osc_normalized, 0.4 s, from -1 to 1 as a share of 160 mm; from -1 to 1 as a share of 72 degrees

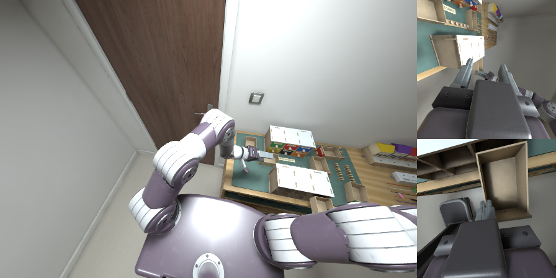R 235 -533 141, 35 0 -94, -1 -100 0, 2. L 422 -212 320, 20 -93 -31, -19 -34 92, 60. Base. Camera 15 12 968, 58 12 -81, 20 -98 0

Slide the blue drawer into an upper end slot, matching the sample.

[0.054, 0.011, 0.002, 0.000, 0.000, 0.000, 1.00, -0.004, -0.001, 0.001, 0.000, 0.000, 0.000, -0.27, 0.000, 0.000, 0.000]
